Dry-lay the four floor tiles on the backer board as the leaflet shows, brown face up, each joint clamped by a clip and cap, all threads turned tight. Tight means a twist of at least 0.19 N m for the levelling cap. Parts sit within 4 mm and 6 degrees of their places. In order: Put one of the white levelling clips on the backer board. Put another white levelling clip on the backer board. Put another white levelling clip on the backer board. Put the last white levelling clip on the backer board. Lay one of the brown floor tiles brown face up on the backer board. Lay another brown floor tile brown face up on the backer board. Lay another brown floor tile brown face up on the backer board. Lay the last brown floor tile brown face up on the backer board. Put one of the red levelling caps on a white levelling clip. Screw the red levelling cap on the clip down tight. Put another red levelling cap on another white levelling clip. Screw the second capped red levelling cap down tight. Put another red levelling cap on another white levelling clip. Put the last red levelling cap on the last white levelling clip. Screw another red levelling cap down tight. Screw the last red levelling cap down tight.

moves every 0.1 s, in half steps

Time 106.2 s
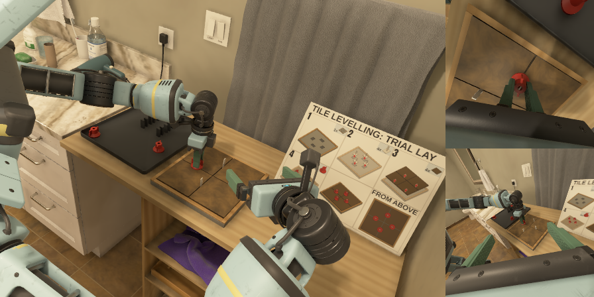C536 R534610385474530592597504526110e490632300 L505681473500600500529500596022e428627480

L498502500500594500500
L500502500500610500500
L500502500500610500500
L500502502500610500500
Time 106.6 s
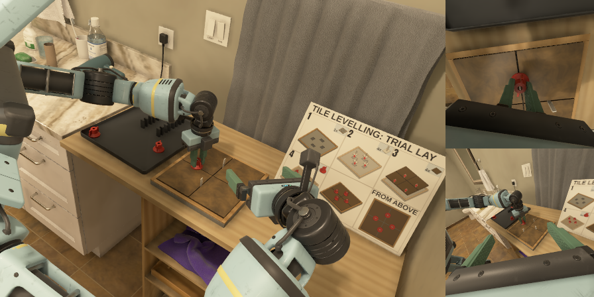C536 R534610385474530592597504526110e490632300 L505681473500600500582500557022e428625481

L500502502500612500500
L500502502500610500500
L502502502500612500500
L502502502500612500500
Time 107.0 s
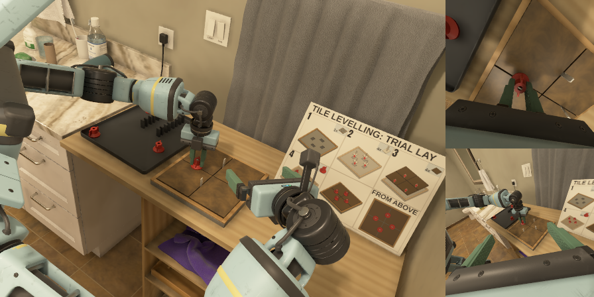C536 R534610385474530592597504526110e490632300 L504681473500600499594500467022e428624482

L502502502500610500500
L502502502500612500500
L504502503500612500500
L504502503500610500500
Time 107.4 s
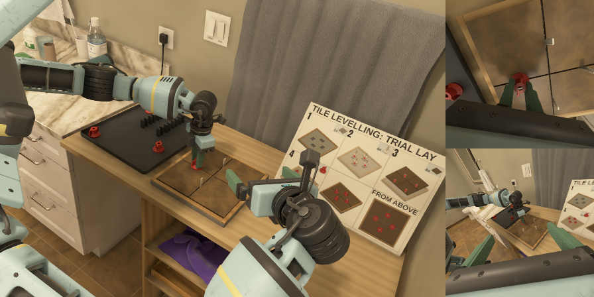C536 R534610385474530592597504526110e490632300 L504682473499600499538500408022e428622482

L504502503500610498500
L504502501500612498500
L504502501500612500500e500502498
L504502501500612500500
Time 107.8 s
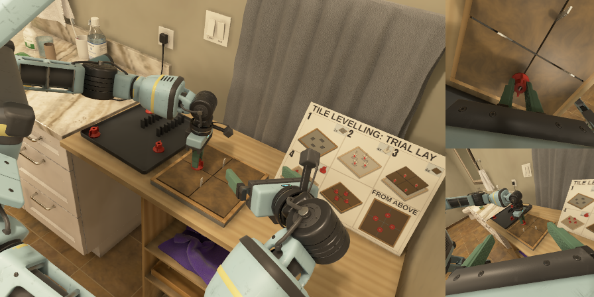C536 R534610385474530592597504526110e490633300 L504682473499600500457499410022e428621483

L504502501500612500500
L504502499498610498500
L502502498498612498500
L502502498500612500500
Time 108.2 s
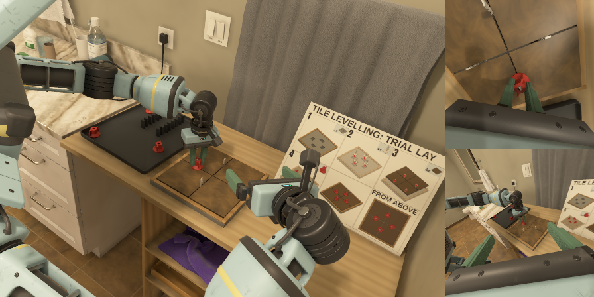C536 R534610385474530592596504526110e490633300 L504682473499600499404499472022e428620483

L502502498500612500500
L502502498500610500500
L502502498500612500500
L500502498500612500500
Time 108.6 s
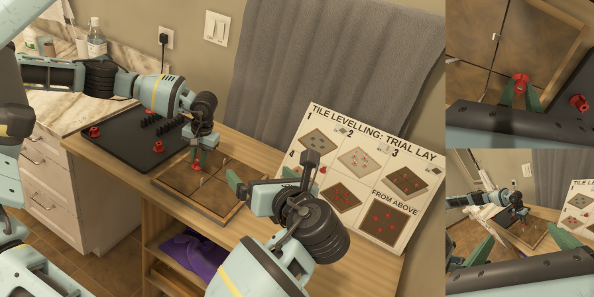C536 R534610385474530592597504526110e490633300 L505682473499600500415499553022e429619483

L500502498500612500500
L500502498500612502500
L500502498500602502500
L500502498498564500500
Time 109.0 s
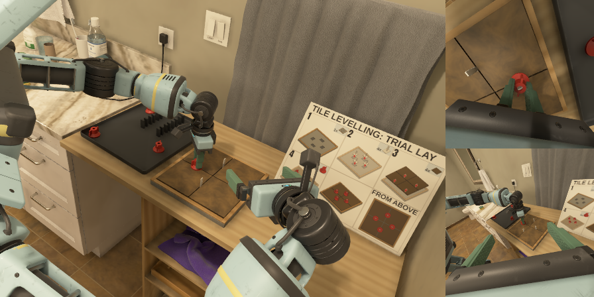C536 R534610385474530592597504526110e490633300 L505682473499600500481500598022e429618483

L500502500500524500500
L500500500500504500500
hold
L500502500500500500522
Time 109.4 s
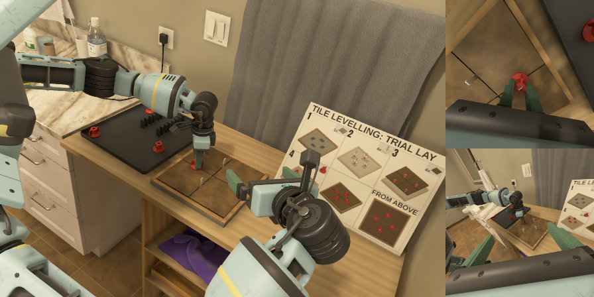C536 R534610385474530592597504526110e490633300 L505682473499600500491500600022e429618483

L500502500500500500500
hold
hold
L500498500500492500500
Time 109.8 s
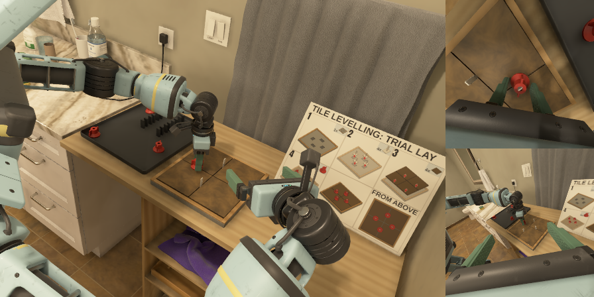C536 R534610385474530592597504526110e490633300 L505682473499600500491500600044e429618483

L500498500500452500500
L500498500500412500500
L498500500500394500500
L500500500500388500500
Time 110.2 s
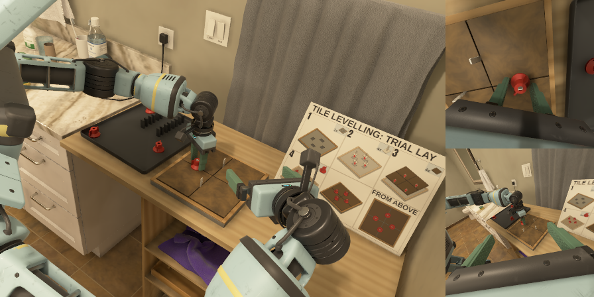C536 R534610385474530592597504526110e490633300 L505682473499600500440500580044e429618483

L500500502500388500500
L500500500500388500500
L500500500502390498500
L500500500502388498500
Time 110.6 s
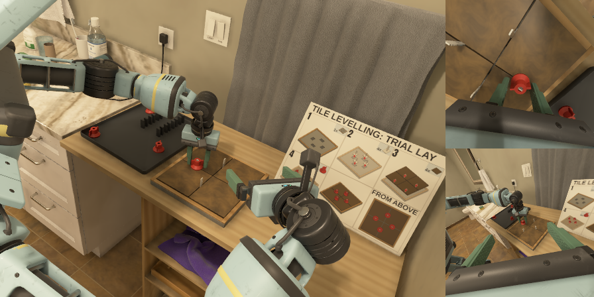C536 R534610385474530592597504526110e490633300 L505682473499600500400499509044e429619483

L500500500500388500500e499510496
L500500500500388500500
L498502500500390500500
L498500500500390500500
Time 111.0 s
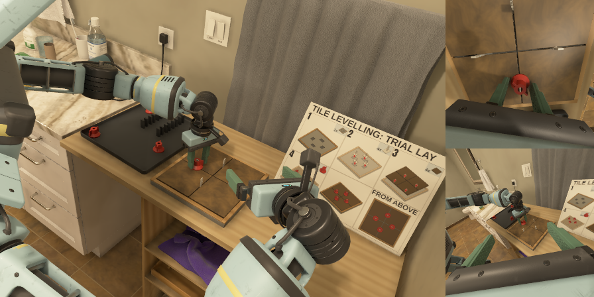C536 R534610385474530592597504526110e490632300 L504682473499600500427499432044e428621482

L500500500500388500500
L500500500502390500500
L500500500502390500500
L500500498500388498500
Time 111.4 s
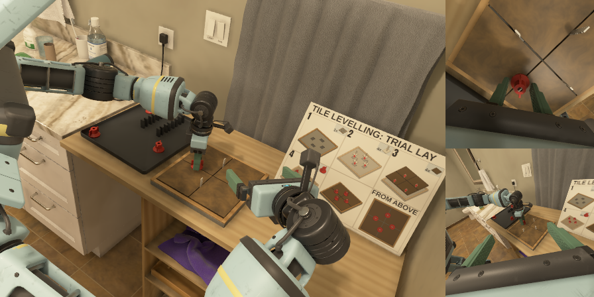C536 R534610385474530592597504526110e490633300 L504682473499600500502500400044e428622482

L500500498500388498500
L500500500500390500500
L500500500500388500500
L500500500502388500500
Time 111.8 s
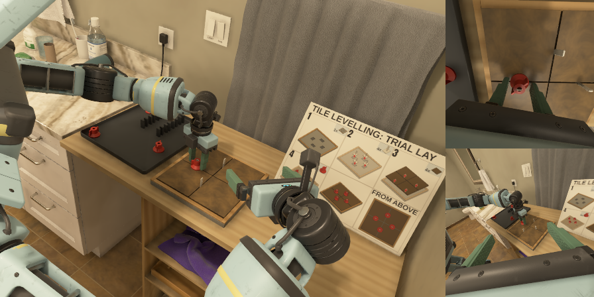C536 R534610385474530592597504526110e490633300 L504682473500600500576500435044e428623482

L500500500500388500500
L500500498500388500500e499514492
L500502500500390500500
L500500500500390500500
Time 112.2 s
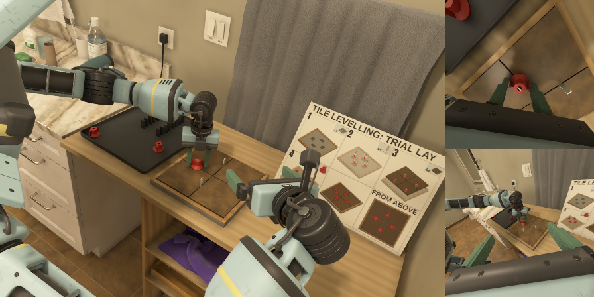C536 R534610385474530592597504526110e490632300 L505682473500600500599500514044e428625481

L500500502500388500500
L500500500502388500500
L502500500502388500500
L502500500500396500460
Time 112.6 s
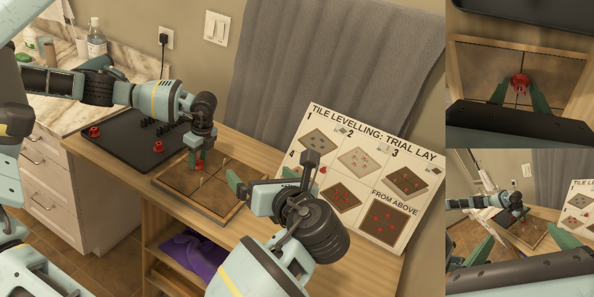C536 R534610385474530592597504526110e490632300 L505682473500600500555500583044e428627480

L500500500500436500460
L500500500500478500460
L500500500
hold
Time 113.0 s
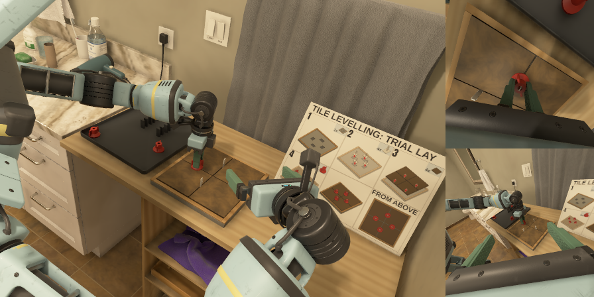C536 R534610385474530592597504526110e490632300 L505682473500600500530500595020e428627479

L500500500500500500500
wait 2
L500502500500546500500
L500502500500592500500
L500502500500608500500
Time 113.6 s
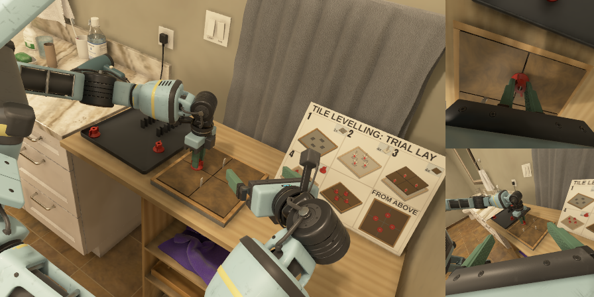C536 R534610385474530592597504526110e490632300 L505682473500600500560500580020e428626480

L500502500500608500500
L500502502500610500500
L500502502500610500500
L500502502500608500500
